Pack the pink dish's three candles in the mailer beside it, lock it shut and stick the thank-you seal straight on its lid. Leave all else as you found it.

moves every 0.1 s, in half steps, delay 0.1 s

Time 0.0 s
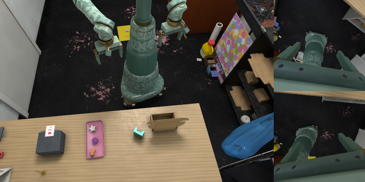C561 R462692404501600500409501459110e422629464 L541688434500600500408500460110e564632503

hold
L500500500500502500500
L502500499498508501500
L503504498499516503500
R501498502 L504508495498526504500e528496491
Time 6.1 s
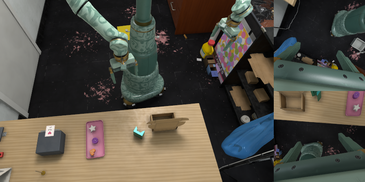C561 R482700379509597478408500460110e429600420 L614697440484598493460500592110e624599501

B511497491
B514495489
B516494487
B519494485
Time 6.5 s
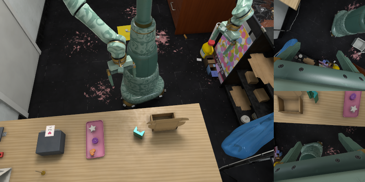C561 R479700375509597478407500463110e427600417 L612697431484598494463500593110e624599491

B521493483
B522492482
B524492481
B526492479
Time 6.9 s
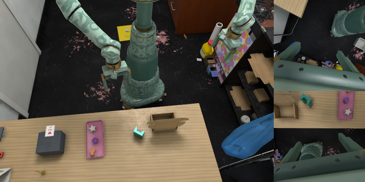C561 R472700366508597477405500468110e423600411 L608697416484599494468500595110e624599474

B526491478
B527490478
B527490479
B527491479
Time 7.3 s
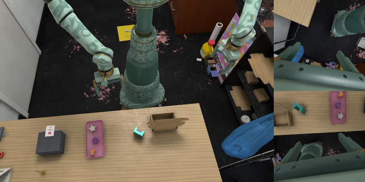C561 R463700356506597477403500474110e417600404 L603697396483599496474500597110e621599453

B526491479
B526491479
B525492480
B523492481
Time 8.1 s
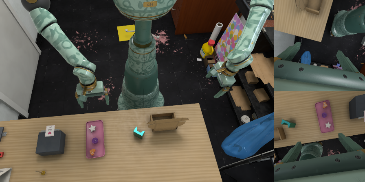C561 R446701340503597476401500486110e406600394 L589697364483599498486500599110e615599419

B512496491
B509497493
B506498495
hold
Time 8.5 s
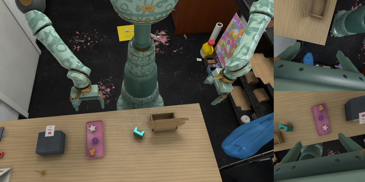C561 R441701337503597476401500489110e404600392 L585697356483599498489500599110e613599412

hold
hold
hold
hold
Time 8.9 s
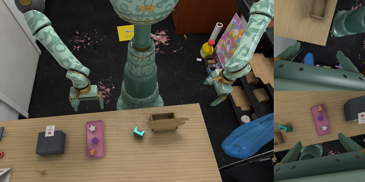C561 R442700337503597476401500489110e404600392 L585697356483599498489500599110e613599412

hold
R500498500e493504500 L500498500e506504501
Re490506500 Le510506500
hold
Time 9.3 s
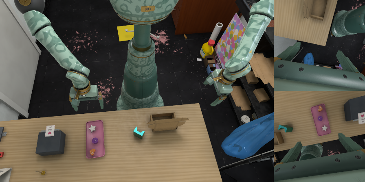C561 R442701337503597476401500489110e402601392 L585697356483599498489500599110e614599412

Re491506501 Le508504502
Re488510501 Le511508502
Re487510499 Le512510504
Re487510499 L500496500e512510504
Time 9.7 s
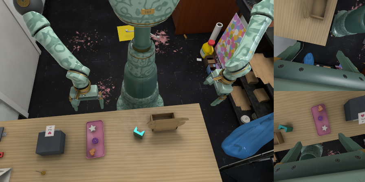C561 R442700337503597476401500489110e400603392 L585697356483599498489500599110e616601413

Re487512502 Le512510504
Re487512502 Le512512504
R500498500e486512500 Le514512503
R500498500e486514500 Le514514503
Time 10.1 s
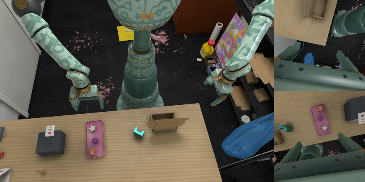C561 R441700337503597476401500489110e398605392 L585696356483599498488500599110e619603413

Re485516503 Le513516505
Re487518502 Le512516504
Re487518502 Le512516504
Re487518502 Le512516504
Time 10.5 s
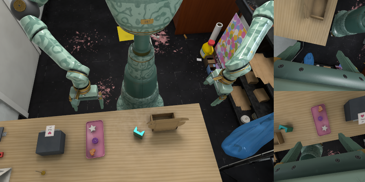C561 R442700337503597476401500489110e394609392 L585697356483599498489500599110e622607414

R500498500e487518502 L500498500e512518504
Re487518502 Le512520504
Re487520502 Le512520504
Re487522502 Le512520504
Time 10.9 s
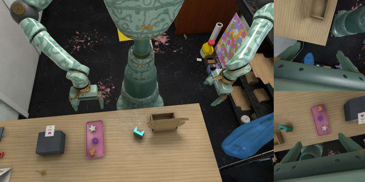C561 R442700337503597476401500489110e391614393 L585696356483599498489500599110e625611415

Re488522504 Le511522505
Re489520502 Le509520503
R500498500e489520502 L500498500e509520503
Re489522502 Le508522504
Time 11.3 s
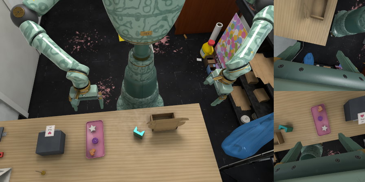C561 R441700337503597476401500489110e389618393 L585696356483599498488500599110e628616416

Re491522501 Le508522504
Re491522501 Le508522504
Re491522501 Le507522503
Re491522501 Le507520503
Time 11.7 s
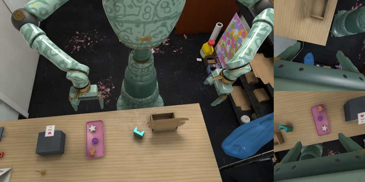C561 R442700337503597476401500489110e387623394 L585696356483599498488500599110e629621417

Re491524501 Le507522503
Re491526501 Le507524503
Re491526501 Le507526503
Re493526500 Le507526503
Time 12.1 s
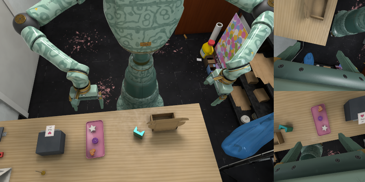C561 R442700337503597476401500489110e385629394 L585696356483599498488500599110e631626418

Re493526500 Le506524501
R501500502e494526502 Le506526501
Re494524502 Le506524501
Re494524499 Le504522499
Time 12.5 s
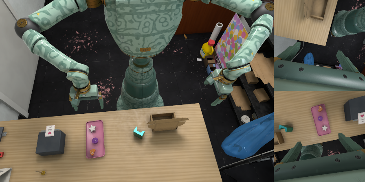C561 R442700337503597476401500489110e384635394 L585696356483599498488500599110e632631418

Re494526499 Le504524499
Re494526499 Le504526499
Re496524501 Le504524499
R498500501500500500500e497522499 Le502520499
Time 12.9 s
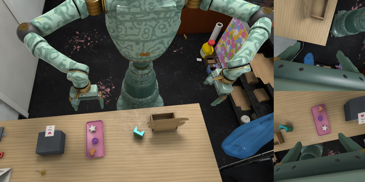C561 R442700337503597476401500489110e383640394 L585696356483599498488500599110e633637418

Re497518499 L498502501e503516498
R501502502e498518497 Le502518499
Re499516498 Le504516499
R500500500e499514498 Le502512499
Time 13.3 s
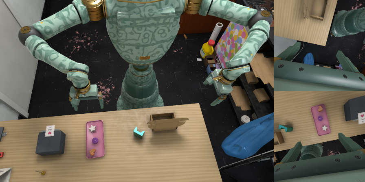C561 R442700337503597476401500489110e382644394 L585696356483599498488500599110e634640418

Re499514498 Le502514499
Re499510498 Le502512499
hold
Re499508498 Le500508500
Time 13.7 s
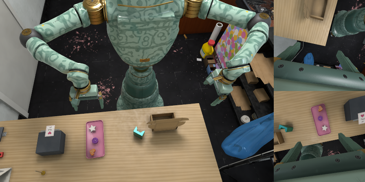C561 R442700337503597476401500489110e382646393 L585697356483599498488500599110e634643418

hold
L501502502
R500500500 L500500500
Re500504500 Le501504497
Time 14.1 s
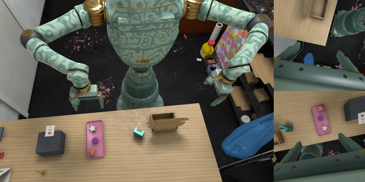C561 R441700337503597476401500489110e382647393 L585697356483599498488500599110e634644418

hold
hold
hold
hold
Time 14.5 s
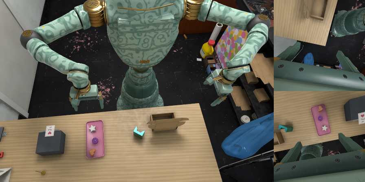C561 R441700337503597476401500489110e382648393 L585697356483599498488500599110e634644418

R496522498497492499493
R493546493497482499479
R490568490496474498500
R488584486493466497487
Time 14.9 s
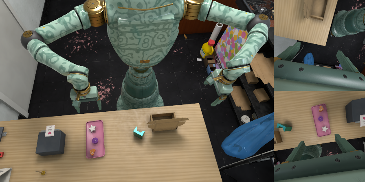C561 R441707336505597475402500480089e381652395 L585697356483599498488500599110e634644418

R485592486493464497500
R485594489493464497486
R486594487493462497500
R486590487493464497494
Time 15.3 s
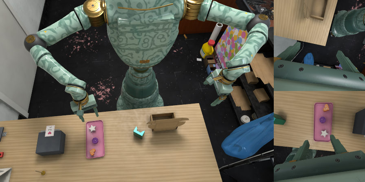C561 R437731332516595474413501450062e380660398 L585697356483599498488500599110e634644418

R489572491493472497500
R492550496494480499500
R496526498497490499500
hold
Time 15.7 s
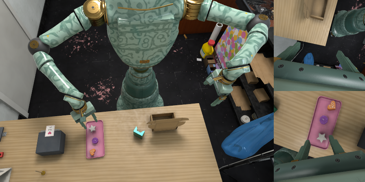C561 R435742331521594473422500437056e381664398 L585697356483599498488500599110e634644418

hold
hold
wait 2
R501522497500492500500
R504546495500488500496
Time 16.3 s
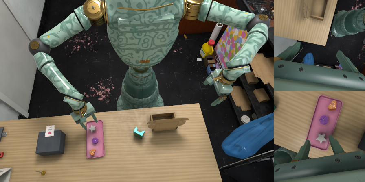C561 R435744330522594474424500435056e382665397 L585697356483599498488500599110e634644418

R504552495500488500500
R502548496500490500500
R500540500
R498530501
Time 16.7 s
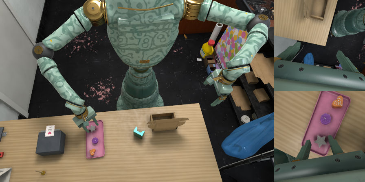C561 R436754329524594476428500430052e385670395 L585697356483599498488500599110e634644418

R500518500
R500508500500500500497
R498504501
hold
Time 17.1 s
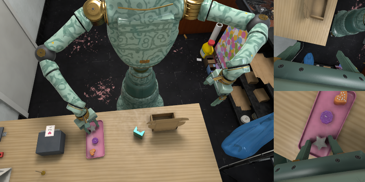C561 R436758329524594476428500430049e386672395 L585697356483599498488500599110e634644418

hold
R500498500500500500496
hold
R500498500500500500496
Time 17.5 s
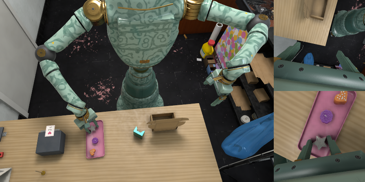C561 R436758329524594476428500430045e386672395 L585697356483599498488500599110e634644418

hold
R501500502500500500496
hold
R500500500500500500496
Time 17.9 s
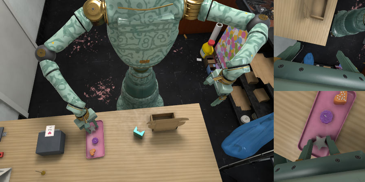C561 R436758329524594476428500430040e386672395 L585697356483599498488500599110e634644418

hold
hold
R499476503e491482501
R502450503
R515436504500506500500
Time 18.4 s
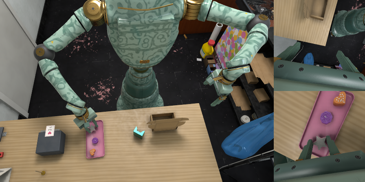C561 R436753330524594476428500430040e384668395 L585697356483599498488500599110e634644418

R533434506500512500500
R562452513500520500500
R589476519500528500500
R600488521500532500500
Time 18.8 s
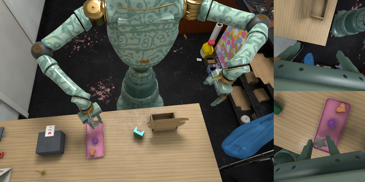C561 R452742333518594472417500444040e386667392 L585697356483599498488500599110e634644418

R601490523499534498500
R599490524499534498500
R599490524501534497500
R600488521502534499500e579514448
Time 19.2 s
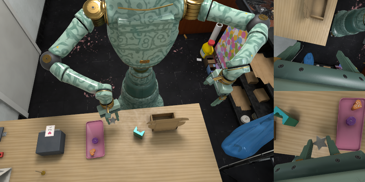C561 R474740337511594468405500468040e399672381 L585697356483599498488500599110e634644418

R600490521500530500500e591512449
R600494518500526500500e596514456
R601496516499520498500
R601500513502512499500
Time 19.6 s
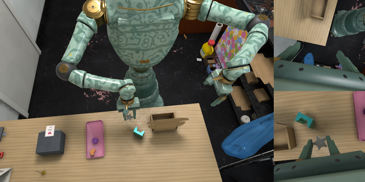C561 R494739340505594466401500484040e420675371 L585697356483599498488500599110e634644418

R603502509502508499500
R604502506
R604504503
R603504504
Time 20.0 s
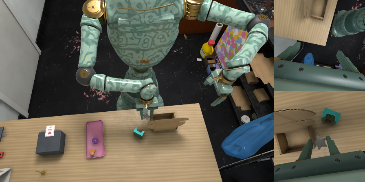C561 R517740341504594466401500487040e443678368 L585697356483599498488500599110e634644418

R598504505
R580504503
R557504502
R527502501
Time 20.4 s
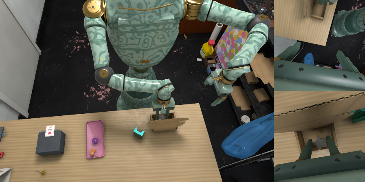C561 R536741342504594466401500487040e462679370 L585697356483599498488500599110e634644418

hold
hold
R500498500
R500502500
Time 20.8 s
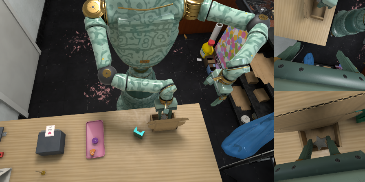C561 R536741341505594466401500487040e462679370 L585697356483599498488500599110e634644418

R501514494
R502530489500502500500
R503544486
R501552484
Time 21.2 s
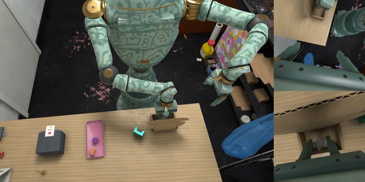C561 R537749339504594466401500488040e465681372 L585697356483599498488500599110e634644418

R501548487
R502540492
R499528496
R499518498
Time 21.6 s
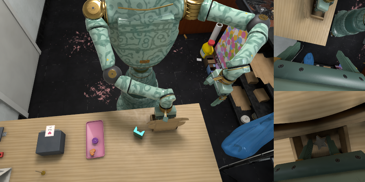C561 R537756337504594466401500488040e467685375 L585697356483599498488500599110e634644418

R500510500
R500506500500502500510
hold
R500500500500500500500
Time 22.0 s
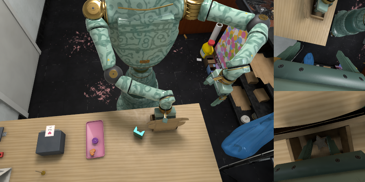C561 R537758337504594466401500489050e468686376 L585697356483599498488500599110e634644418

hold
R498498501
hold
hold
hold
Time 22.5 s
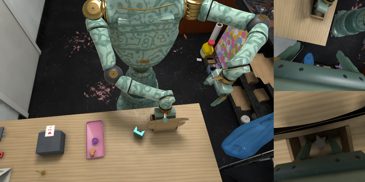C561 R537758337504594466401500488050e468686376 L585697356483599498488500599110e634644418

hold
R499478506e495486489
R500452510
R496430519
R488422528
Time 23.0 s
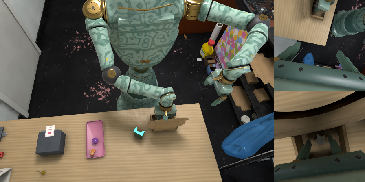C561 R537749339504594466401500488050e465682372 L585697356483598498488500599110e634644418

R458436524
R427460514
R409480505e407486481
R400492499e403488489
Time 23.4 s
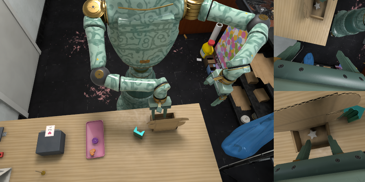C561 R523739343504594466401500488050e448678368 L585697356483598498488500599110e634644418

R398498497e402492499
R398500497e402492507
R399502492
R399504484
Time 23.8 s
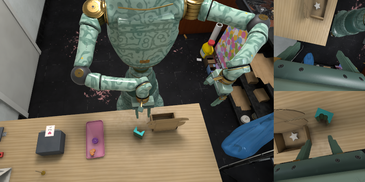C561 R501738342504594466401500488050e427676369 L585697356483598498488500599110e634644418

R401504476504498502500
R404506469507498503500
R409508460507500503500
R413510455508498502500
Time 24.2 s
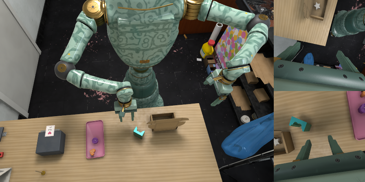C561 R479740335504595470401500487050e410674375 L585697356483598498488500599110e634644418

R415508451508498502500
R415508451508498502500
R415510451508498502500
R415510451508498502500
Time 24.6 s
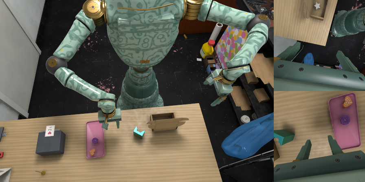C561 R460742324504597477401500486050e402671379 L585697356483599498488500599110e634644418

R415510451507498503500
R419508454506498501500
R436506464506500501500
R457504476504500502500
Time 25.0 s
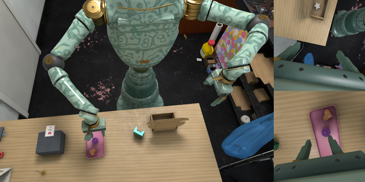C561 R443744315503598482401500485050e399671381 L585697356483599498488500599110e634644418

R479502488
hold
R500498500500500500500
hold
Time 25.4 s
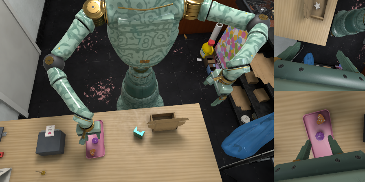C561 R440745313503599483401500484050e400671380 L585697356483599498488500599110e634644418

hold
R500518500
R500538500500500500496
R501544502
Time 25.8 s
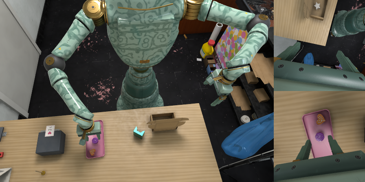C561 R440749313503599483401500484046e401673380 L585697356483599498488500599110e634644418

R498540501500500500497
R498534501
R500526500
R501516502e504502499
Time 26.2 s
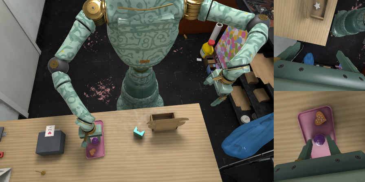C561 R440757313503599483401500484043e404677380 L585697356483599498488500599110e634644418

R501508502e501496497
Re500498500
R498500501
hold
